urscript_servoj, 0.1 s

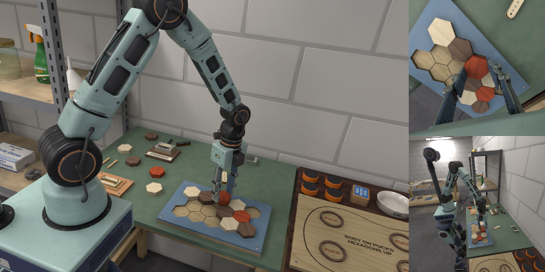R joints 33 30 -6 116 5 35 -103, 372 -263 53, 0 1 -100, 87 -49 -1, 51. Torso joints 405. Base. Camera -383 -426 657, 84 27 -47, 35 -93 8
servoj([0.5728, 0.5203, -0.1023, 2.0258, 0.0956, 0.6072, -1.7939])
rq_move(161)
set_torso([0.405])
set_base([0.000, 0.000, 0.0000])

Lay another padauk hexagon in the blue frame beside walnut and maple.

servoj([0.5748, 0.5314, -0.1000, 2.0268, 0.0971, 0.5948, -1.7951])
rq_move(175)
set_base([0.000, 0.000, -0.0004])
